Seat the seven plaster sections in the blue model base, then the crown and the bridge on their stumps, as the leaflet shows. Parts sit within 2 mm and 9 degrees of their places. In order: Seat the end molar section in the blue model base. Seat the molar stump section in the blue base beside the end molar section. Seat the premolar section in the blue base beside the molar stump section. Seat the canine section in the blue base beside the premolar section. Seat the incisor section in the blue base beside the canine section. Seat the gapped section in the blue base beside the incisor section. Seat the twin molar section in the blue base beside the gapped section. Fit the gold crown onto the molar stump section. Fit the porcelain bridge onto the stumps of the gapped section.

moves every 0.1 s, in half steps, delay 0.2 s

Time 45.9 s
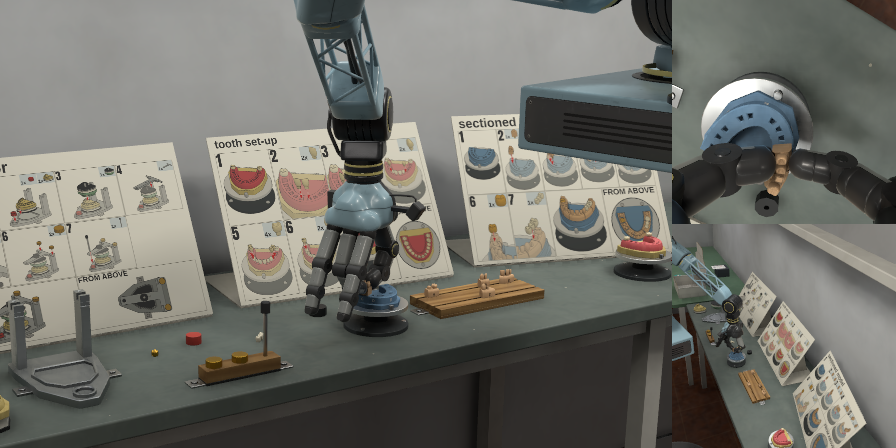C514 R510629665502600502443503418009t500482658i530604673m500514660r470601674e501490571

Rt500497500i500505496r500507496
Rt500499500i500509494r500513491
Ri500515489r500514490
Ri500513490r500513490
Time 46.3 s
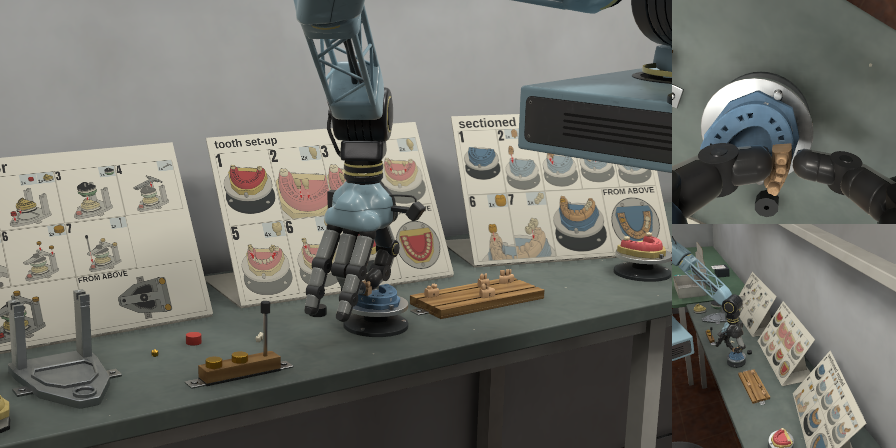C514 R510629665502600502443503418016t500479658i530605672m500518660r470604672e501490571

Ri500507494r500512491
Ri500505496
Ri500506495r500506496
Ri500506495
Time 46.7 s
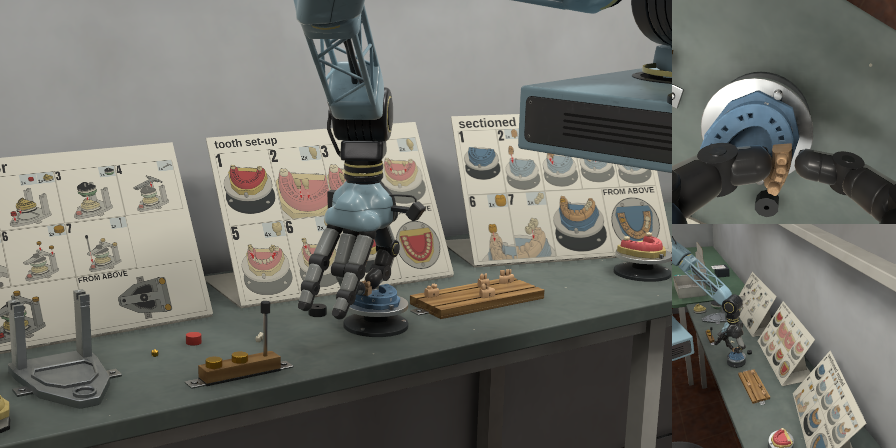C514 R510629665502600502443503418016t500479658i530614666m500518660r470619662e501490571

R502496501i500505496
R502482501498498499500i500505496
R502464501498494499500i500505496r500501499
R511454509500484500500i500505495e508472496
